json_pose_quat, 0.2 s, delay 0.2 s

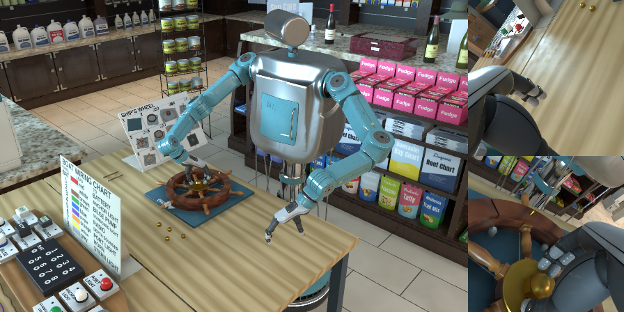R 452 -162 69, -1 0 -100, -85 53 1, 41, tips 15 19 124, 21 75 126, 4 75 125. L 539 381 120, 0 0 -100, -86 52 0, 96, tips 15 11 123, 21 -104 125, 4 -104 125. Base. Camera 1408 1043 991, -62 -63 -47, -71 71 -3
{"right": {"position": [0.452, -0.162, 0.069], "rotation": [0.002, 0.483, -0.875, -0.004], "gripper": 0.041, "thumb": [0.015, 0.019, 0.124], "index": [0.021, 0.075, 0.126], "middle": [0.004, 0.075, 0.125]}, "left": {"position": [0.539, 0.381, 0.120], "rotation": [0.000, -0.491, 0.871, -0.001], "gripper": 0.096, "thumb": [0.015, 0.011, 0.123], "index": [0.021, -0.104, 0.125], "middle": [0.004, -0.104, 0.125]}, "base": [0.000, 0.000, 0.000]}

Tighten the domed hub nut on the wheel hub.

{"right": {"position": [0.452, -0.161, 0.068], "rotation": [0.002, 0.477, -0.879, -0.003], "gripper": 0.028, "thumb": [0.016, 0.026, 0.124], "index": [0.021, 0.067, 0.126], "middle": [0.004, 0.068, 0.125]}, "left": {"middle": [0.004, -0.105, 0.125]}}
